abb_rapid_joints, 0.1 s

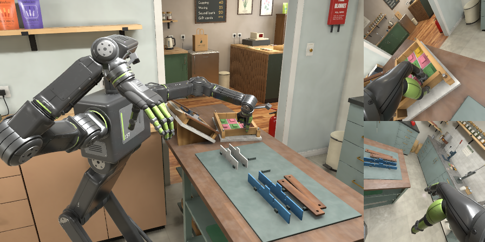R joints 141 69 -88 114 -79 101 -133, 361 -298 396, 0 0 -100, 100 0 0, 96, tips 15 -12 123, 21 106 124, 4 106 125, -13 107 122, -28 104 102. L joints 88 67 -99 76 58 -100 119, 445 589 58, -3 4 -100, 34 -94 -5, 6, tips 15 -35 124, 24 -57 126, 7 -55 125, -10 -43 56, -22 -42 51. Torso joints 453. Base. Camera 724 -896 687, -39 85 -36, 91 40 -3
T_ROB_R: MoveAbsJ [140.8,68.9,-88.0,114.0,-79.0,101.4,-133.5], vmax, fine, tool0;
T_ROB_R: g_MoveTo 96.0;
T_ROB_R: Set_thumb [15.0,-12.1,123.1];
T_ROB_R: Set_index [21.1,105.7,124.2];
T_ROB_R: Set_middle [4.0,106.3,125.3];
T_ROB_R: Set_ring [-12.5,106.7,121.6];
T_ROB_R: Set_little [-28.1,104.4,102.2];
T_ROB_L: MoveAbsJ [87.9,66.9,-98.8,76.1,57.5,-99.6,119.0], vmax, fine, tool0;
T_ROB_L: g_MoveTo 6.3;
T_ROB_L: Set_thumb [15.4,-34.6,124.4];
T_ROB_L: Set_index [23.9,-56.8,125.9];
T_ROB_L: Set_middle [7.4,-55.0,125.2];
T_ROB_L: Set_ring [-10.2,-42.6,55.8];
T_ROB_L: Set_little [-22.1,-41.9,51.1];
Set_torso [452.9];
Set_base [0.0,0.0,0.0];

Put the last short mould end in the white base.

T_ROB_R: MoveAbsJ [140.9,69.0,-87.9,114.1,-78.9,101.5,-133.5], vmax, fine, tool0;
T_ROB_R: Set_thumb [14.9,-12.0,123.1];
T_ROB_L: MoveAbsJ [86.9,66.7,-99.0,76.0,57.4,-98.8,119.6], vmax, fine, tool0;
T_ROB_L: g_MoveTo 0.0;
T_ROB_L: Set_thumb [17.9,-59.4,114.5];
T_ROB_L: Set_index [21.3,-46.7,122.2];
T_ROB_L: Set_middle [5.7,-43.7,119.6];
T_ROB_L: Set_ring [-10.6,-42.1,56.2];
T_ROB_L: Set_little [-21.4,-41.1,51.0];
